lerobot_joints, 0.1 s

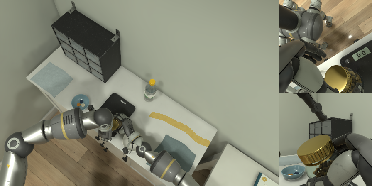R joints 25 68 -31 123 -45 -13 145, 588 -193 937, 46 72 -52, 83 -13 55, 52, tips 18 5 104, 18 69 105, 4 70 106, -10 70 102, -24 65 91. L joints 114 -4 -88 81 97 -93 -132, 554 -167 1000, 42 -36 -83, 68 -48 56, 77, tips 13 5 104, 18 -84 105, 3 -85 105, -10 -85 102, -24 -85 87. Torso joints 188. Camera 284 -221 1991, 39 -11 -92, -16 -99 5
{"right_j1.pos": 25.1, "right_j2.pos": 68.3, "right_j3.pos": -31.1, "right_j4.pos": 123.0, "right_j5.pos": -45.1, "right_j6.pos": -13.0, "right_j7.pos": 145.2, "right_grip.pos": 64, "right_thumb_x.pos": 18.1, "right_thumb_y.pos": 5.0, "right_thumb_z.pos": 104.2, "right_index_x.pos": 18.2, "right_index_y.pos": 69.0, "right_index_z.pos": 105.2, "right_middle_x.pos": 3.8, "right_middle_y.pos": 70.1, "right_middle_z.pos": 105.9, "right_ring_x.pos": -10.4, "right_ring_y.pos": 70.2, "right_ring_z.pos": 102.5, "right_little_x.pos": -23.9, "right_little_y.pos": 64.6, "right_little_z.pos": 91.4, "left_j1.pos": 114.2, "left_j2.pos": -3.8, "left_j3.pos": -87.7, "left_j4.pos": 81.4, "left_j5.pos": 97.4, "left_j6.pos": -93.0, "left_j7.pos": -131.5, "left_grip.pos": 96, "left_thumb_x.pos": 12.9, "left_thumb_y.pos": 5.5, "left_thumb_z.pos": 104.5, "left_index_x.pos": 17.6, "left_index_y.pos": -83.8, "left_index_z.pos": 105.4, "left_middle_x.pos": 3.4, "left_middle_y.pos": -84.5, "left_middle_z.pos": 105.2, "left_ring_x.pos": -10.4, "left_ring_y.pos": -84.6, "left_ring_z.pos": 102.1, "left_little_x.pos": -23.6, "left_little_y.pos": -85.2, "left_little_z.pos": 87.3, "t1.pos": 188.3}

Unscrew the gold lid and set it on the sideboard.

{"right_j1.pos": 25.1, "right_j2.pos": 68.4, "right_j3.pos": -31.0, "right_j4.pos": 123.1, "right_j5.pos": -45.0, "right_j6.pos": -13.0, "right_j7.pos": 145.2, "right_grip.pos": 46, "right_thumb_x.pos": 18.5, "right_thumb_y.pos": 57.0, "right_thumb_z.pos": 84.4, "right_index_x.pos": 17.1, "right_index_y.pos": 37.2, "right_index_z.pos": 96.2, "right_middle_x.pos": 4.2, "right_middle_y.pos": 50.0, "right_middle_z.pos": 100.7, "right_ring_x.pos": -9.9, "right_ring_y.pos": 65.2, "right_ring_z.pos": 101.3, "right_little_x.pos": -23.2, "right_little_y.pos": 61.0, "right_little_z.pos": 91.4, "left_j1.pos": 113.2, "left_j2.pos": -6.2, "left_j3.pos": -88.8, "left_j4.pos": 77.0, "left_j5.pos": 97.0, "left_j6.pos": -93.5, "left_j7.pos": -133.2, "left_grip.pos": 80, "left_thumb_x.pos": 12.8, "left_thumb_y.pos": -1.8, "left_thumb_z.pos": 105.2, "left_index_x.pos": 17.6, "left_index_y.pos": -80.0, "left_index_z.pos": 105.8, "left_middle_x.pos": 3.4, "left_middle_y.pos": -81.8, "left_middle_z.pos": 105.2, "left_ring_x.pos": -10.4, "left_ring_y.pos": -82.3, "left_ring_z.pos": 102.2, "left_little_x.pos": -23.6, "left_little_y.pos": -83.7, "left_little_z.pos": 88.4, "t1.pos": 188.4}
